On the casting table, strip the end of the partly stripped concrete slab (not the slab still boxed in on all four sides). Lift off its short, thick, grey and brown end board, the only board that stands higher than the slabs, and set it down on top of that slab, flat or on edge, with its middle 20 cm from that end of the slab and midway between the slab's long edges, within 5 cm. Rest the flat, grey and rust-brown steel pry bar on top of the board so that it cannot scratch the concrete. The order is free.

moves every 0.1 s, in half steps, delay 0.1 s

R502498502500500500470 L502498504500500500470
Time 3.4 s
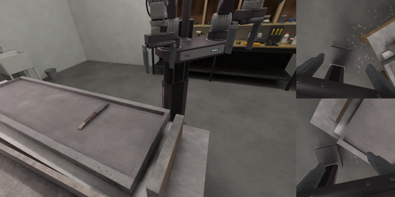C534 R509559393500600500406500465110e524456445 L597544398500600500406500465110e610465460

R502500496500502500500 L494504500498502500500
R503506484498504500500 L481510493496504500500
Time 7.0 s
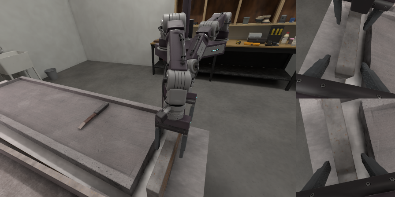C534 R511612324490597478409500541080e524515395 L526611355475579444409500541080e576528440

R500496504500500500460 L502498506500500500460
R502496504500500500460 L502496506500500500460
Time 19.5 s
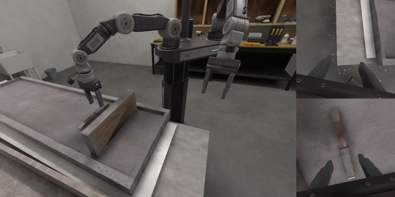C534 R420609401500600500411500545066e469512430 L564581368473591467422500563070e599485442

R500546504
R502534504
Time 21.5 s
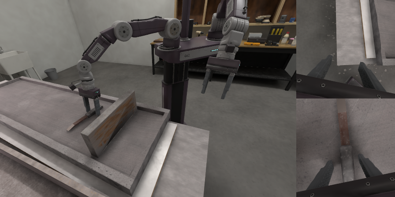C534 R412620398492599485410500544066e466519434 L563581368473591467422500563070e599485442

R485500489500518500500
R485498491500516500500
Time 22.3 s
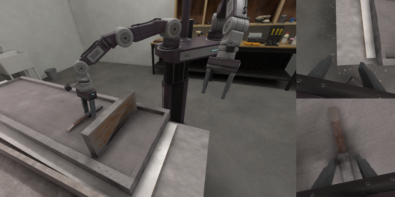C534 R408620396491598485416500554054e466526433 L564581368473591467422500563070e599485442

R504498502500500500460
R504498502500500500460
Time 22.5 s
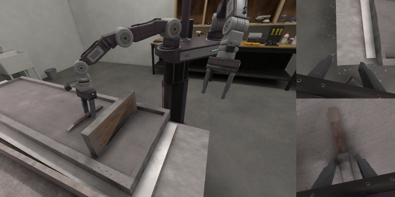C534 R408620396491598485416500554054e466526433 L564581368473591467422500563070e599485442

R504496502500500500460
R502496504500500502470
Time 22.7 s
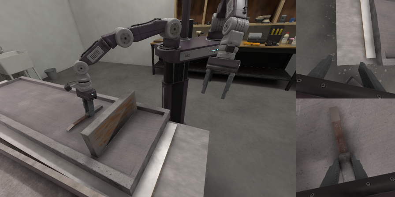C534 R408620396491598485416500554031e466527433 L564581368473591467422500563070e599485442

hold
hold
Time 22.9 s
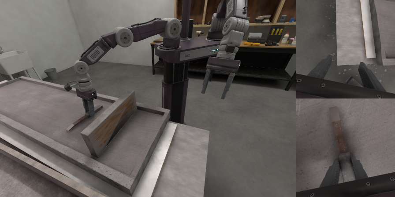C534 R408620396490598485416500555031e466526433 L564581368473591467422500563070e599485442

R502496502500500500500
hold
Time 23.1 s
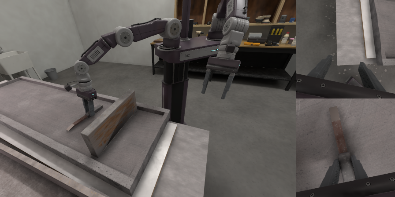C534 R408620396490598485416500554031e466526433 L564581368473591467422500563070e599485442

hold
R504496504
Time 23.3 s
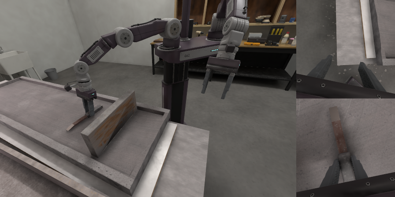C534 R408620396490598485416500555031e467526433 L564581368473591467422500563070e599485442

hold
hold
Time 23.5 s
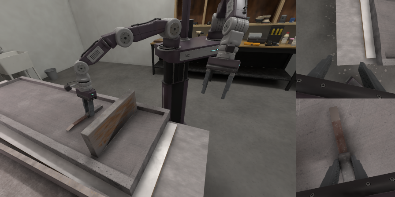C534 R408620396490598485416500555031e466526433 L564581368473591467422500563070e599485442

hold
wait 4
R504482504
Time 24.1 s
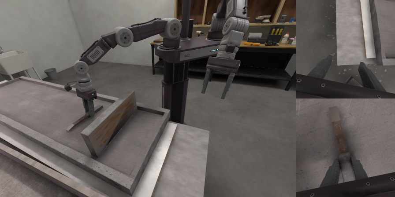C534 R408620396490598485416500555031e466526433 L564581368473591467422500563070e599485442

R504464504
R504438504
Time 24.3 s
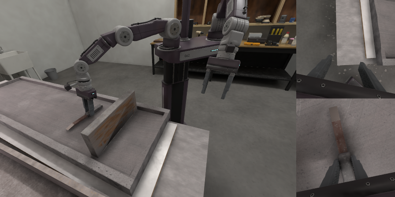C534 R408618396490598485416500555031e466525433 L563581368474591467422500563070e599485442

R504414504
R504396504500498500500
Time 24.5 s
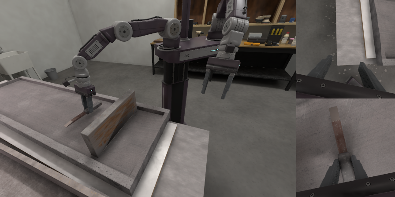C534 R408612396490598485416500555031e467519433 L563581368474591467422500563070e599485442

R506390504500496500500
R512390501500494498500
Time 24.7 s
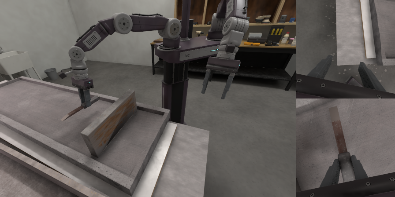C534 R408598396490598485416499554031e468507434 L564581368474591467422500563070e599485442

R522394496500494498500
R543408485500494500500
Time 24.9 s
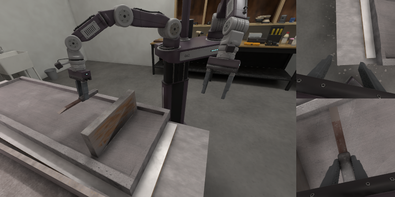C534 R410587395491598485414500552031e470500434 L564581368474591467422500563070e599485442

R566426473502492500500
R586450464502492498500
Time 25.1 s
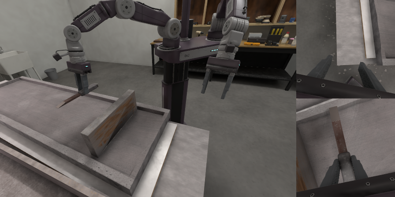C534 R414581393490598485414499550031e472496434 L563581368474591467422500563070e599485442

R595474459500492498500
R601490457500492498500
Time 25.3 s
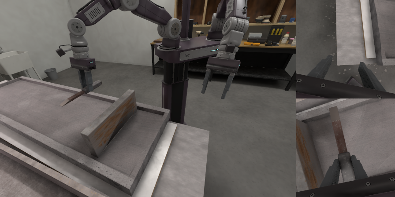C534 R423577389491598485412499548031e478488433 L564581368474591467422500563070e599485442

R601494459500494498500
R599496459500496498500
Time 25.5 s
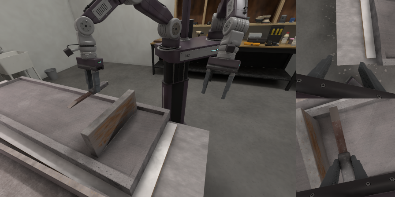C534 R433577384491598485411499545031e483483431 L564581368474591467422500563070e599485442

R599496459500496498500
R593502461
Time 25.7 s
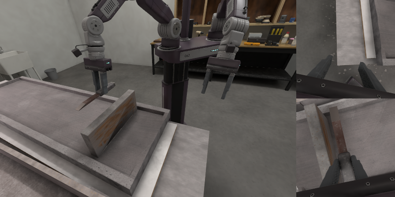C534 R443577380492598485410499544031e489479429 L564581368474591467422500563070e599485442

R582508468
R553516480
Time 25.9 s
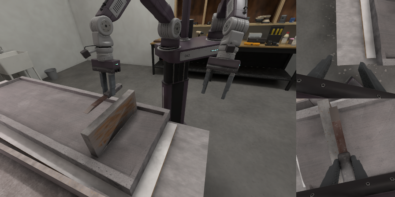C534 R453577375492598485410499544031e494476427 L564581368474591467422500563070e599485442

R524520492
R506514502
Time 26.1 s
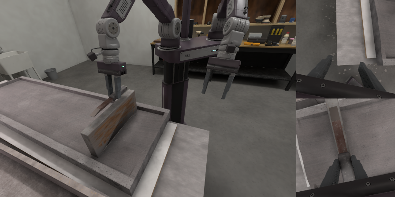C534 R457580373492599485410499544031e496476425 L564581368473591467422500563070e599485442

R502504504
hold
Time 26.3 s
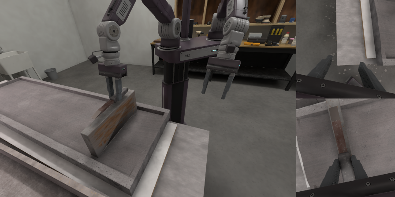C534 R457581373493599484410500544031e496477424 L563581368474591467422500563070e599485442

hold
R504502502
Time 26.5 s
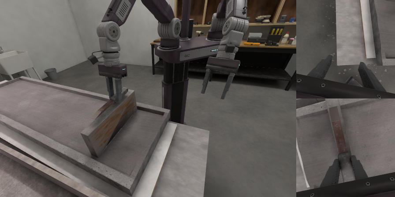C534 R457581373493599484410500544031e496477424 L563581368474591467422500563070e599485442

R502512502
R500518502
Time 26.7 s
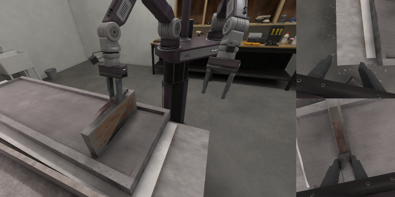C534 R458582373492599485410500544031e496477424 L564581368473591467422500563070e599485442

R500516504
hold
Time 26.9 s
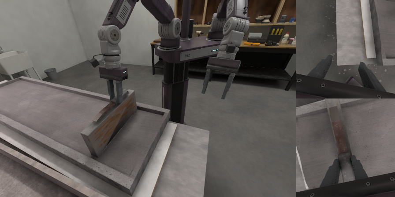C534 R457585373493599485410500543031e495479423 L564581368473591467422500563070e599485442

hold
R502496504
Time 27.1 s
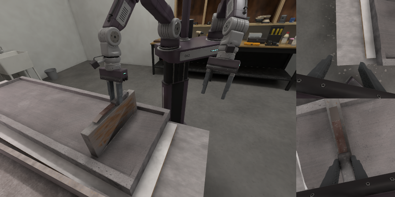C534 R457586373493598484410500544031e495479423 L563581368474591467422500563070e599485442

R502496504
hold
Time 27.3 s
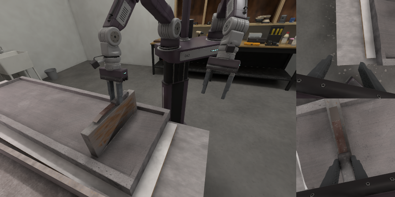C534 R458586373492598484410500544031e495479423 L564581368473591467422500563070e599485442

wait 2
R500496504
R500496504
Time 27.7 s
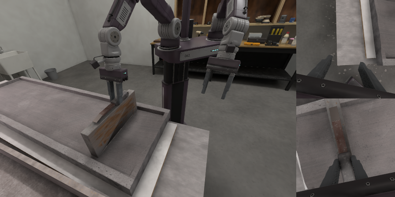C534 R457586373493599484410500543031e495479423 L564581368473591467422500563070e599485442

hold
hold
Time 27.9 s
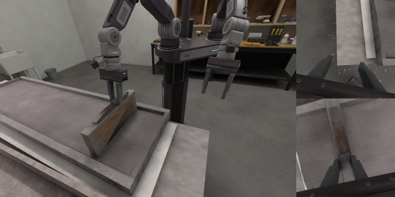C534 R457586373493599484410500544031e495479423 L564581368473591467422500563070e599485442

R502498502500500500532
hold
hold
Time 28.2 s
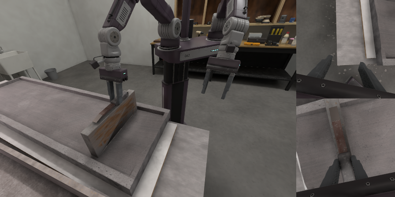C534 R457586373492598484410500544039e495479423 L564581368473591467422500563070e599485442

hold
hold
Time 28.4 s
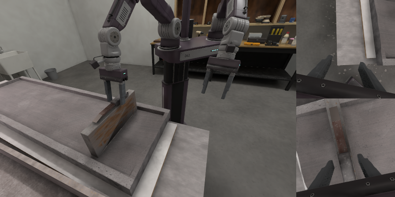C534 R457586373493599484410500544063e495479423 L564581368473591467422500563070e599485442

hold
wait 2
R502488506
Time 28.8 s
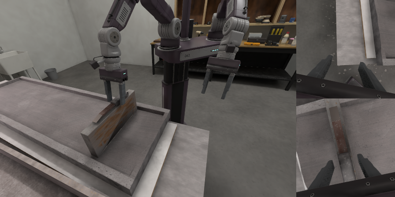C534 R457586373493599485410500544063e495479423 L564581368473591467422500563070e599485442

R505474508
R507456514
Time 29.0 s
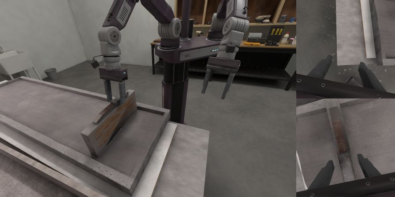C534 R457584373492599484410500544063e495478424 L564581368473591467422500563070e599485442

R509440519
R512426529
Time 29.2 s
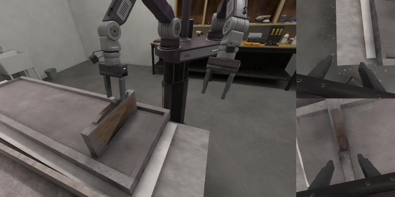C534 R458580374492598484410500544063e496476425 L564581368473591467422500563070e599485442

R517418535
R519426539
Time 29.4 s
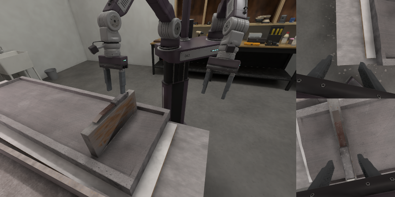C534 R460569378492598484410500543063e501469431 L564581368473591467422500563070e599485442

R519440539
R514458531
